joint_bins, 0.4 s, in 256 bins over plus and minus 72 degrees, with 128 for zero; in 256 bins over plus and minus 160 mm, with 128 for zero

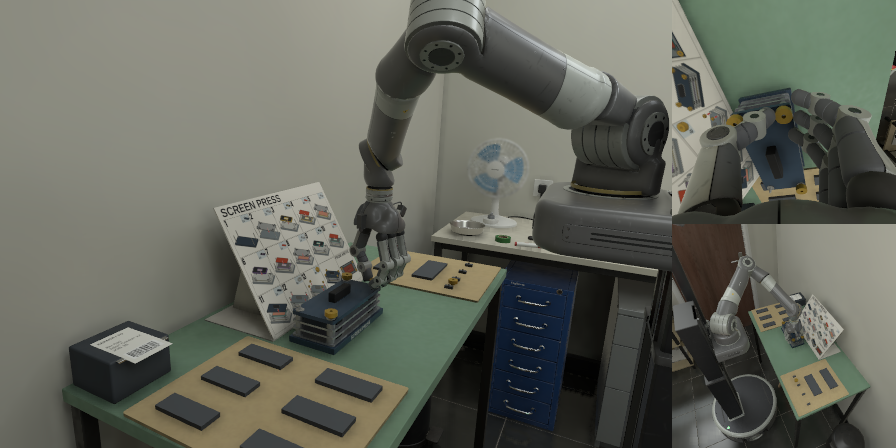R joints -55 66 -65 123 63 66 118, 498 5 100, 0 0 -100, -96 28 0, 24, tips 0 -24 176, 30 18 177, 0 23 178, -30 18 177. Torso joints 877. Base. Camera 89 968 481, 46 -85 -24, -88 -48 2

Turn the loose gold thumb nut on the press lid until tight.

136 115 140 128 122 111 53 48 128 127 128 128 131 128 128 128 128 128 131 128 128 128 128 128
